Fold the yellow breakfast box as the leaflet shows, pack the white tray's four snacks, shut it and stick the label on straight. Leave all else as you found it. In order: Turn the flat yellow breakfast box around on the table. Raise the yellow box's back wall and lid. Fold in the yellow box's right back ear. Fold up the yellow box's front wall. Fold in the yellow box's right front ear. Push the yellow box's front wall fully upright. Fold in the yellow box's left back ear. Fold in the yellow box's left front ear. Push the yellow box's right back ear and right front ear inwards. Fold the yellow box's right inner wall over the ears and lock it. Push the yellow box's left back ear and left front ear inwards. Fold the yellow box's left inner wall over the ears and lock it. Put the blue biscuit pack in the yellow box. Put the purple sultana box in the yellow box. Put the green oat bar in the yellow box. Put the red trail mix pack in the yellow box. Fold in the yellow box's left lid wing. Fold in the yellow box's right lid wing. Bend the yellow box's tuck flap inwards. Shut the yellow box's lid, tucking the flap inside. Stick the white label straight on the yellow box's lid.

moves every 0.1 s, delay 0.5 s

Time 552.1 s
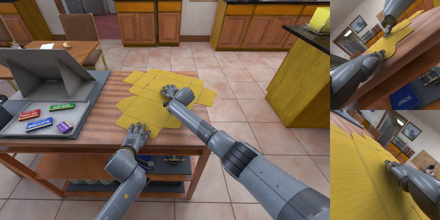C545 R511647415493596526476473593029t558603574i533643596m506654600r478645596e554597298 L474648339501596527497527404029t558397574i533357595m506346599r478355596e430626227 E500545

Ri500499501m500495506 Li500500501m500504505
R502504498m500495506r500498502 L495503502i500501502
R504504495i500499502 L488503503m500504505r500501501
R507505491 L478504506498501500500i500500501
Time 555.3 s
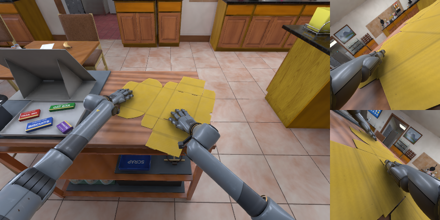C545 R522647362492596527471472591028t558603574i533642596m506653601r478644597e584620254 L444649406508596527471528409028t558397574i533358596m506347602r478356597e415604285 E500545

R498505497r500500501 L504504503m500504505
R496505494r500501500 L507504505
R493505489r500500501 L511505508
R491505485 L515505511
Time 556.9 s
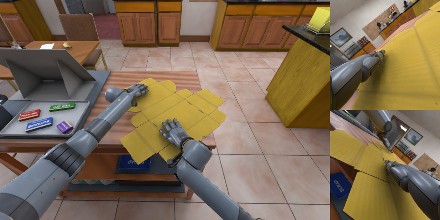C545 R511647345491596527470472591028t558603574i533642596m506653601r478645597e579624243 L464649418510596526466528410028t558397574i533358596m506347601r478356597e433597299 E500545

R485505487497498499500 L537505488498503501500i500500501
R486505487m500492509 L536505486498504501500i500500499
R487504489497498499500 L533505485497504501500i500500499
R489504491 L531505485497503501500
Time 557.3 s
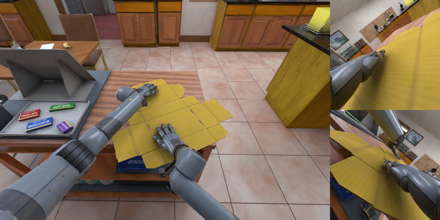C545 R504647338491596527470471591028t558603574i533642596m506653601r478645597e576625239 L478649418511596526462528412028t558397574i533358596m506347601r478356597e440596301 E500545

R491505493m500493508 L524505487498503501500i500500501m500506506
R494505495 L518505490i500499500
R497504498498498498500 L510504495i500500501
R499504499m500492508
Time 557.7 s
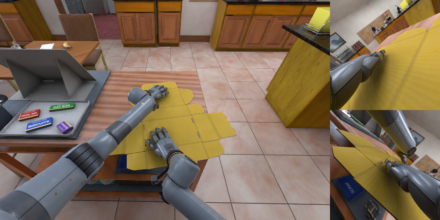C545 R497647332490596527469472591028t558603574i533642596m506653601r478645597e572626236 L495649413512596525458528414028t558397574i533357597m506347601r478356597e446600298 E500545

hold
R499505499497499499500
R500504500m500493507
R501499501m500492507 L501499498
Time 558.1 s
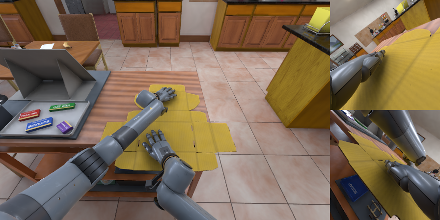C545 R494647329490596527468472590028t558603574i533642596m506653602r478645597e571626235 L503649408513596525456528415029t558397574i533357596m506347601r478356597e448602296 E500545

R502492503 L500492497497502501500m500506506
R510487509498498499500 L497488488497504501500m500505506e481501499
R520484515499497500500m500494505 L491486476498507502500m500503503
R532487520499496501500m500501500 L486490463499510502500m500497497
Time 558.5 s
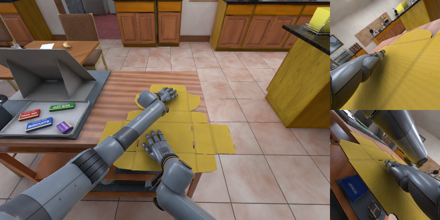C545 R494647329490596527468472590028t558603574i533642596m506653601r478645597e571626235 L504649408513596525456528415028t558397574i533357597m506347601r478356597e449602296 E500545

R543494523499494502500m500504496 L483494453498512502500m500495495
R549498525500493502500m500506495 L482498449498513502500m500495495
R551500526501493502500m500506494 L482499449498513503500
R550500526500493502500 L482499450498513502500
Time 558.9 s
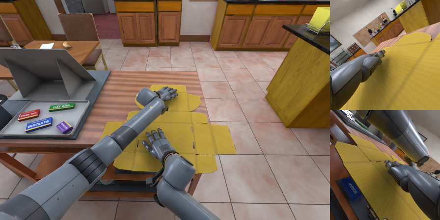C546 R496644331491596525466473590025t558603574i533642596m506646607r478645597e572626237 L503646405513596523454526415026t558397574i533357597m506352606r478356597e445602295 E500545

R550500526500493502500 L482498450497513502500
R550499526500493502500 L482498450497514502500
R550500526500494502500 L483498451498514502500
R549500526500494502500 L483498452498513502500
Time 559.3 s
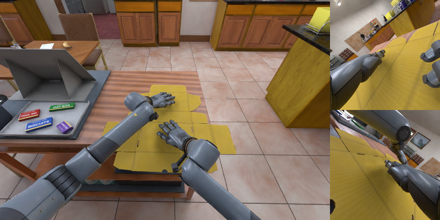C546 R515641341486596523458473587027t558603574i533642596m506650604r478645597e591619242 L495644384513597519438523425028t558397574i533357597m506348602r478356597e423609282 E500545

R549501526500493502500 L483498452497513503500
R550501527500493502500 L483498453497513503500
R550500528499494502500 L484499454498513502500
R547501528499493502500 L484499454498513502500
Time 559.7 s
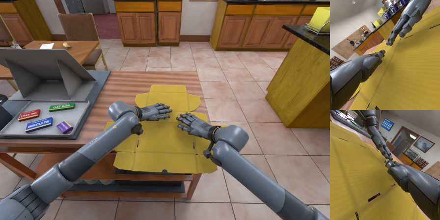C546 R534641351482596522450472582028t558603574i533642596m506653601r478645597e604609245 L488643365513598514426519436028t558397574i533357597m506347602r478356597e411609274 E500545

R543502529500492502500 L484498454498513502500
R530508532500489502500 L485498456498513502500
R516514535500487501500 L486499458498513502500
R505513528500490500500 L489505468498510502500
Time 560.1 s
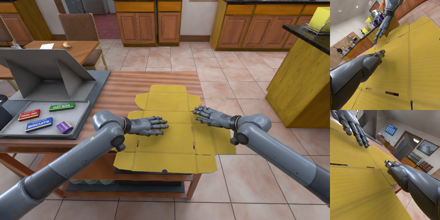C546 R556641362477595520442470576028t558603574i533642596m506653601r478645597e616592253 L481642344511599509414514451028t558397574i533357597m506347602r478356597e397604263 E500545

R501508515500495500500 L493511480498506501500
R501503505500498499500 L497512489
L499511494
L500510498500501501500
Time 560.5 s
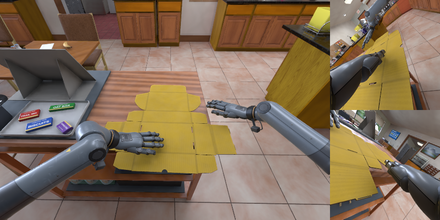C545 R574643376471594516433468567028t558603574i533642596m506653601r478645597e610590271 L473641323510599505405511470028t558397574i533357597m506347602r478356597e384594250 E500545

R500501500 L500509499
R494501501500499500500 L500507499
R487501502500497500500 L500506499499500501500m500502502
R474500504501494500500 L500505500
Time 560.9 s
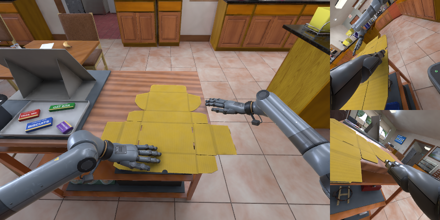C546 R575646382470594513428468561028t558603574i533642596m506653601r478645597e606591276 L471645314509600502403509477029t558397574i533357597m506346600r478356597e382592246 E500545

R461500507501491501500 Lm500501501
R453501509501489501500
R451501510501489500500 Lr500503504
R453501510501490500500
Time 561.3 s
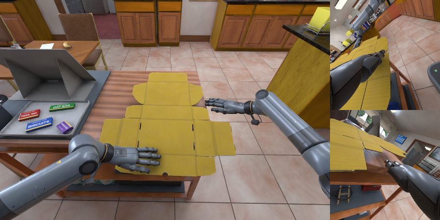C546 R573646382470595513427468560028t558603574i533642596m506653601r478645597e605591278 L471648314510600503403510478029t558397574i533357597m506346601r478354595e383593246 E500545

R456501509502491501500 L500501500r500504505
R468501510504494502500 L500500500r501505506
R482500512506499504500 L500498500
R494500512507502505500 L500493501r501505506
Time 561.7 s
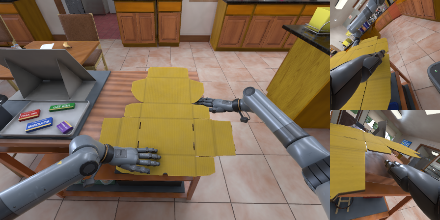C546 R559646385468594511421467551028t558603574i533642596m506653601r478645597e598592284 L471648314510599503403510477028t558397574i533357597m506348602r478354594e383593246 E500545

R500501509506503504500 L501487503499499501500
R501501505 L504485511499496498500
R500500502501501501500 L508486520500491493500r500499499
L513491529501486489500r500498497
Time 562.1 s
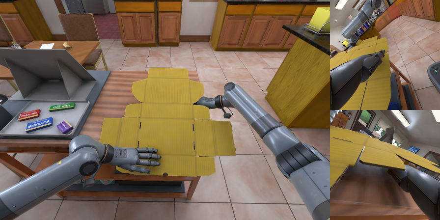C546 R540646390465593510415464539028t558603574i533642596m506653601r478645597e586592293 L471648314510599503403510478028t558397574i533357597m506348602r478354595e383593246 E500545

L518496535502482487500r500497497
L523502533502480489500
L526506529502479492500r500499499
L521511519502483496500r500499499
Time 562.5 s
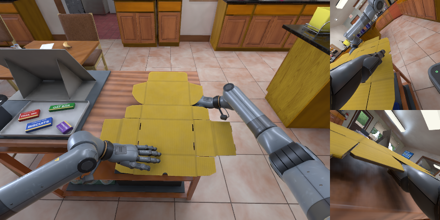C546 R539647394461590518418457538028t558603574i533642596m506653601r478645597e584593293 L471644316510599502404511475028t558397574i533357597m506348602r478359601e382592247 E500545

L513516509502490499500r500499498
R500498500 L506520502
R498496499501499500500 L502521500r500501502
R495489497501496500500e506495502 L500521499r500501501
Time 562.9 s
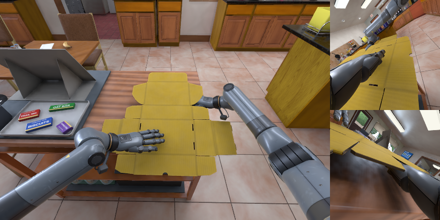C546 R539647394461590518418457539028t558603574i533642596m506653601r478645597e584593293 L481642331526596509418527450028t558397574i533357597m506348602r478355597e394606248 E500545

R492482494500492500500e506492503 L500520498r500502502
R487479491500490500500t499501500 L500516498497500502500i500502502r500503503
R483482487500489500500 Li500503503r500504505
R481487484500488499500 Li500503503r501505505
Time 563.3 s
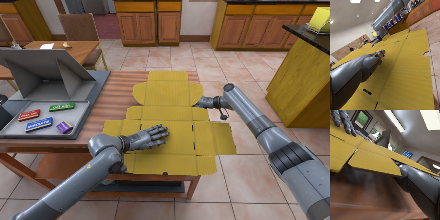C546 R539646394461590518418457538028t558603574i533642596m506653601r478645597e584593293 L486648336528595516426531441029t558397574i533357597m506346600r478354595e400612245 E500545

R482493482499488499500t501500500 Lm500505506r501507508
R486498481499490500500 Li500504504m500506507r501506506
R492500481500492500500t502499500i500499501
R497502480500495498500t505498500 L499509498m500506508r501506507
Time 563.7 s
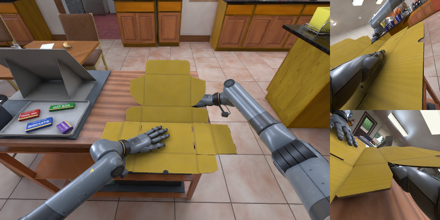C546 R536640391459590515415456530028t558603574i533642596m506653601r478645597e585591294 L486652336529594518427534441031t558397574i534355594m506343596r478352592e401613244 E500545

R500503479500498497500t505498500i500501500
R502502480500500495500t508497500i500501500 Li499505506m500507509r501506508
R503503480500501494500t509497500
R503504483500501495500 Li499506507r501507509
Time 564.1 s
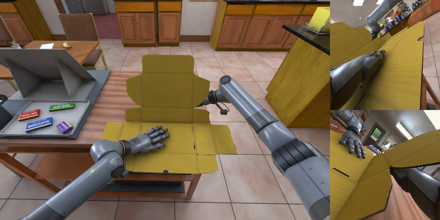C546 R529637384457590507411456516027t555605574i533642596m506653601r478645597e586591294 L487652336530594518427534441031t558397574i534355594m506344597r478353592e401613244 E500545

R502504487500500496500t508497500 Li499504505m500507508r501508509
R502503493t508497499 Li499504505m500507508r501509510
R502503497500500499500 Li499505505m500507508r501510510
Rt508497499 Lm500508508r501510510
